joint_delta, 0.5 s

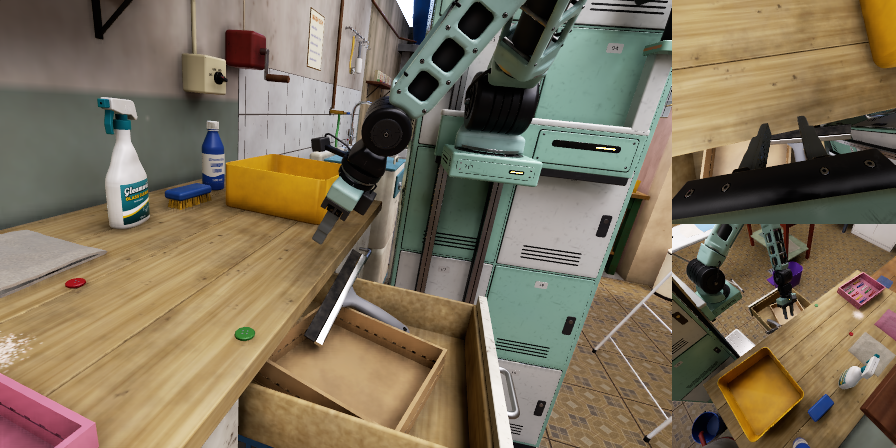R joints -1 51 -46 134 53 7 10, 448 -425 960, -22 -40 -89, -97 12 19, 38. Torso joints 794. Camera 1065 -313 1183, -94 -14 -32, -18 98 10

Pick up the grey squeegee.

R216685491533599524695500
